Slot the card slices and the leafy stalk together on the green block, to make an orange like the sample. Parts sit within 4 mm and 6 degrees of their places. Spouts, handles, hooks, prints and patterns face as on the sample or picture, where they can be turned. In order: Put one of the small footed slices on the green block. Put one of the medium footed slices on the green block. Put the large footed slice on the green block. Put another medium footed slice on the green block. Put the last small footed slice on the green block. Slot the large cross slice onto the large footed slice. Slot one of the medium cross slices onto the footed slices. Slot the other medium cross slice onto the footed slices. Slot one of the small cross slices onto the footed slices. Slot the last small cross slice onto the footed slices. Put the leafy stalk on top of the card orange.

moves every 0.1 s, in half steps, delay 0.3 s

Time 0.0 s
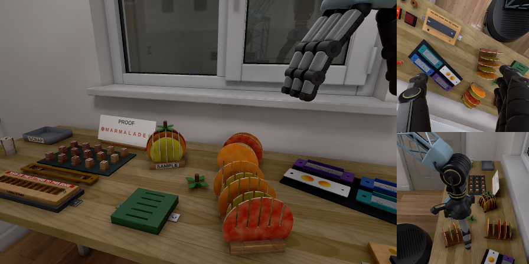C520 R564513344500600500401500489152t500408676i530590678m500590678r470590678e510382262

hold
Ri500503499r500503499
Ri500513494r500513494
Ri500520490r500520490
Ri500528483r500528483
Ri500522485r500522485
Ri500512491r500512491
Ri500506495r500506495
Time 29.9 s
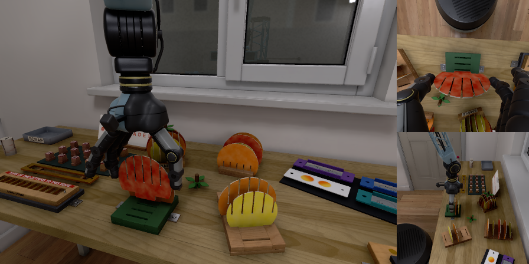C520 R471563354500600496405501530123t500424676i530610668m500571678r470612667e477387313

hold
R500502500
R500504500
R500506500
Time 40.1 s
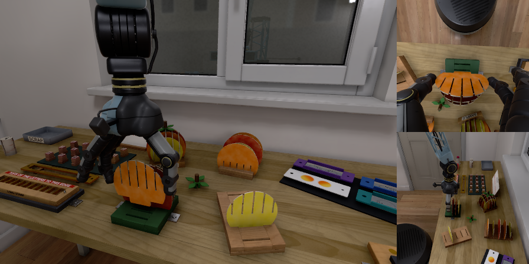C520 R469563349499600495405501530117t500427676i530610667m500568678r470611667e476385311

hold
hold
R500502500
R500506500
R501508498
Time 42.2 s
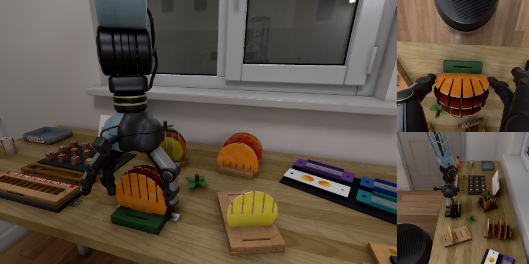C520 R469569349500600496405501530117t500427676i530610667m500568678r470611667e474390318

Rm500501500
R500496500t500499500
R500484500t500499500m500501500
R500468500t500498500m500502500
R500444500t500495500i500503498m500506500r500502498
R506424499t500493500i500508495m500509500r500508494e520452430
R525414496500496503500i500509493r500510492e533450412
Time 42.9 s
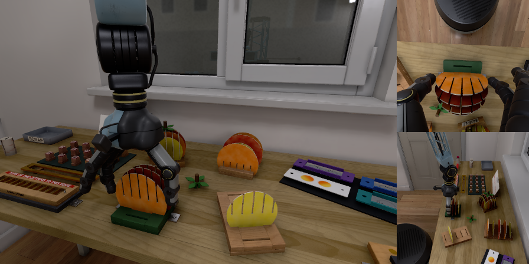C520 R470567349500600496405501530120t500426676i530610667m500569678r470611667e474389317

R550418490500490503500t500498500i500509493r500509493e538456409
R576440485502486501500i500507495r500506495e548470416
R594462480502482501500r500504497
R604480478502480501500i500502498r500503498
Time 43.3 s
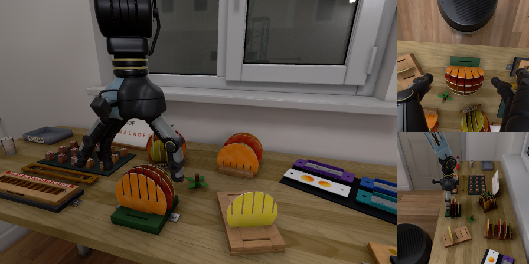C520 R473552348500600497404501528135t500419676i530618662m500577678r470619661e477380304

R608490478502480501500i500501499
R606498479500480500500
R606502479500480500500
R604506480503480500500
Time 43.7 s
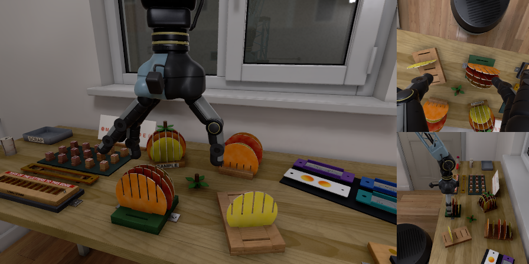C520 R489544345500600498402500517135t500420676i530624658m500578678r470624657e488376288

R597510480503482500500
R583514482501486498500
R567518487501488498500
R543522492501492498500
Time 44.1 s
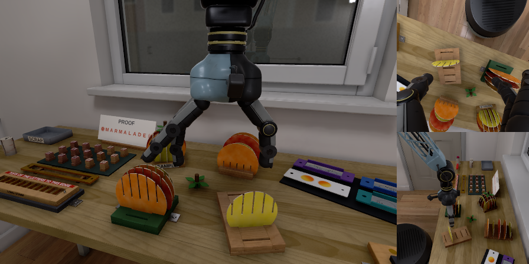C520 R514545340499600499400499501135t500420676i530625657m500578678r470625657e501380278

R522522494
R508512499501498498500
hold
R498500499
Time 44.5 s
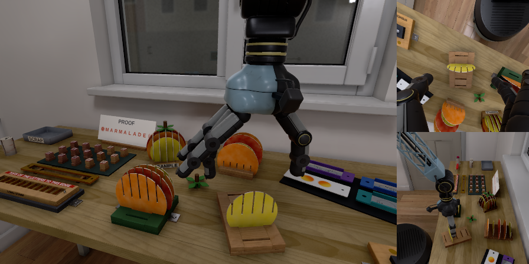C520 R526549338499600500400499493135t500419676i530625657m500578678r470625657e509385273

hold
R500502500t500502500m500498500
R500512500t500506500m500494500
R500528500t500509500m500491500
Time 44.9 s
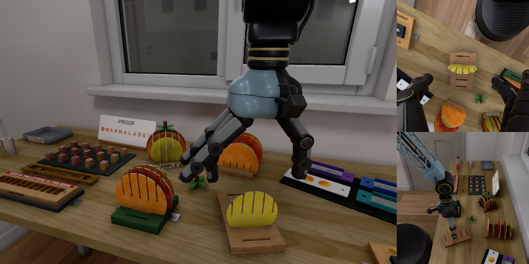C520 R527550338500600500400500492135t500419676i530625657m500578678r470625657e510386273

R497550500t500511500m500489500
R497564500t500509500m500494500
R498564499t500504500m500499500
R500556500t500498501i500498502m500494501r500499501
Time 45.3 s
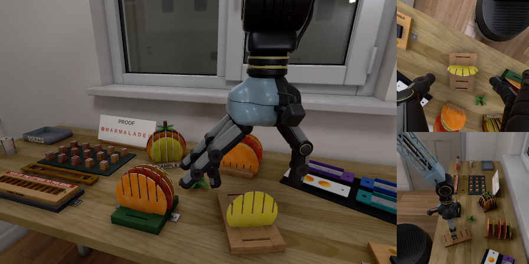C520 R527554338500600500400500493122t500426676i530625657m500571678r470625657e511388275

R501542498t500495500i500500501m500498500r500500499
R500530500t500499500m500498500
R498514499t500505500r500501499
R500504500t500505500m500495500r500502498
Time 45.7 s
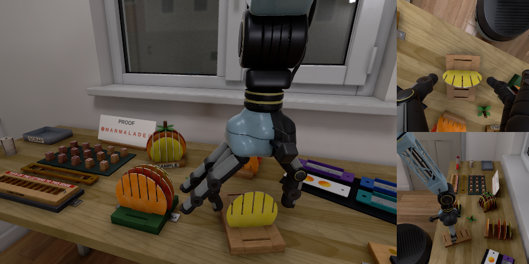C520 R527566338500600500400500493112t500429676i530624657m500565678r470624657e515395282

Rt500502500m500501500r500504496
R500500500t500501500m500499500
Rt500501500m500498500
Rt500505500m500495500
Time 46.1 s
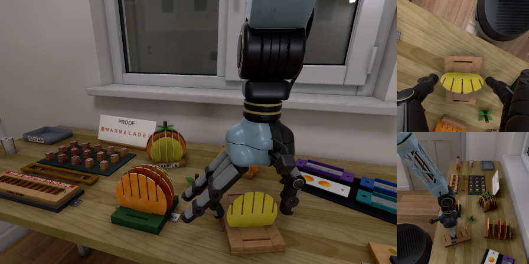C520 R526569338500600500400500492107t500432676i530623658m500562678r470621660e516398285

Rt500505500m500495500
Rt500505500m500495500
Rt500504500m500495500
Rm500495500
Rt500499500m500499500
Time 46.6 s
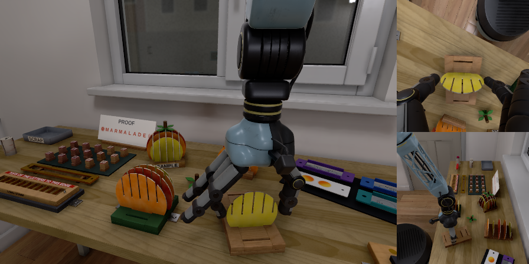C520 R526569338500600500400500492100t500435676i530623658m500559678r470620661e516398285

Rt500502500i500499500m500495500r500503498
Ri500497502r500500499
Rt500504500i500496503m500494500r500498501
Rt500504500i500499501m500494500r500495504
Ri500501499r500494505
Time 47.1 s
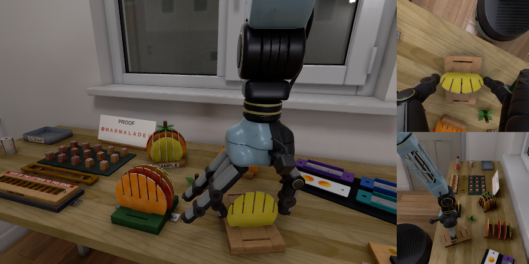C520 R526569338500600500400500492097t500437676i530621660m500556678r470621660e516398285

Rr500493505
R500498500
R500488500i500498501r500496502
R500476500i500496503
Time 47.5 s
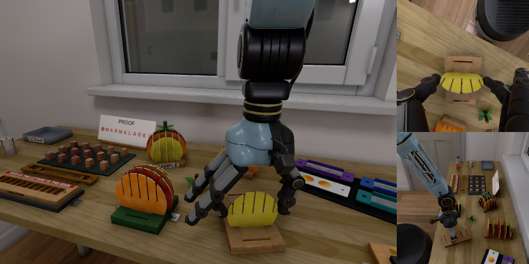C520 R526569338500600500400500492096t500437676i530616664m500556678r470616664e516398285

R500462500
R498452499i500496503
R494438501
R492426501499502502500e479456457
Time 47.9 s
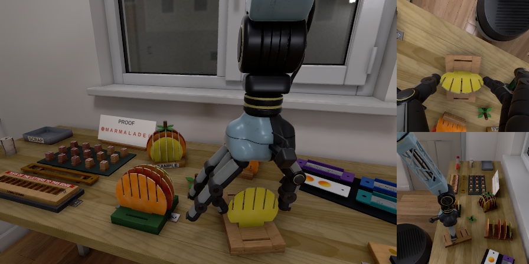C520 R527566338500600500400500493095t500437676i530614666m500556678r470610667e515396284

R478414503499506502500e467448458
R461412506500508500500e453442465
R436418509500512500500
R417432511498514499500
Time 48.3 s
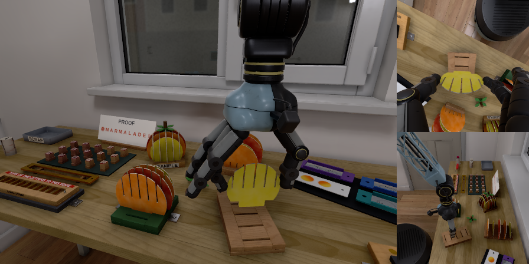C520 R525553338500600500400500493095t500437676i530611668m500556678r470610667e511388277

R404454511497518500500
R395472514499520502500
R390488513499520502500
R390500513500520500500
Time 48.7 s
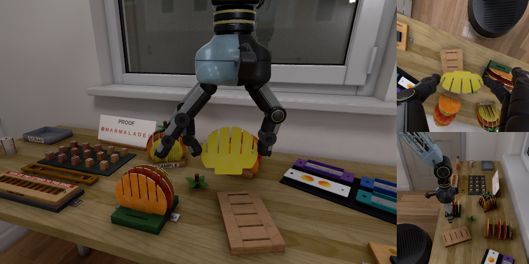C520 R511537340501600500400501502095t500437676i530611668m500556678r470610667e499376272

R389510512500520500500
R392520512500518500500e453498547
R403538510497518500500e481516553
R416558509499516502500e503534562
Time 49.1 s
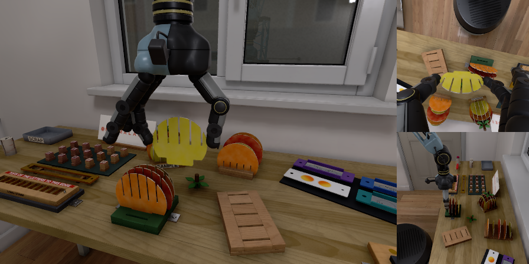C520 R489535342501600500402501518095t500437676i530611668m500556678r470610667e485369278

R445580507e510548577
R473594502502504501500e503554587
R494588501e489552584
R500572500500500500500
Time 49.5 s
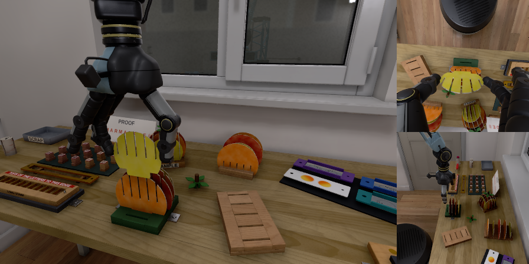C520 R470544344501600499404501529095t500437676i530611668m500556678r470610667e479372290

R501550498
R500534497
R500516500
R500506500
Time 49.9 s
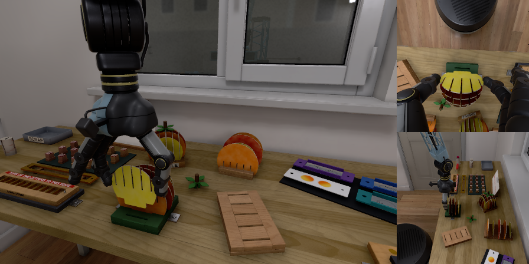C520 R468561344500600498405501530095t500437676i530611668m500556678r470610667e478382307

hold
hold
R500502500
R500506500
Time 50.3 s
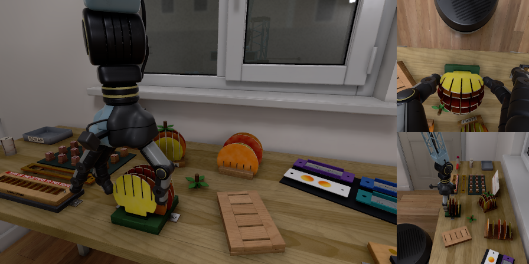C520 R468565344501600499405501530095t500437676i530611668m500556678r470610667e477385311

R500508500
R501508498
R501510498501500498500
R500514500
hold
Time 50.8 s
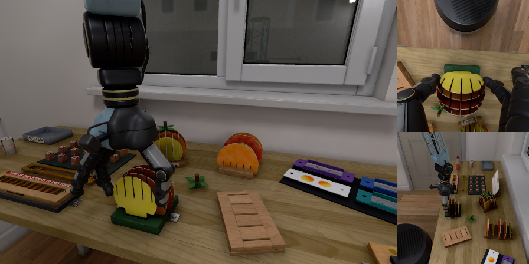C520 R468566344501600499405501530095t500437676i530611668m500556678r470610667e476386312

R500504500
hold
hold
R500504500
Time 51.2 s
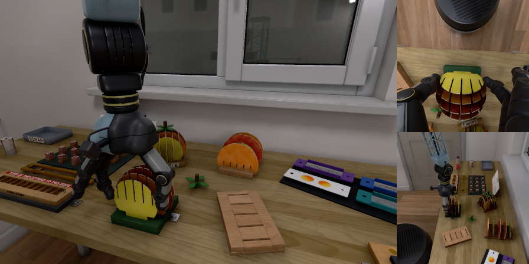C520 R468568344501600499405501530095t500437676i530611668m500556678r470610667e474387315

R498508499498500499500
R498510499
R500510500
hold
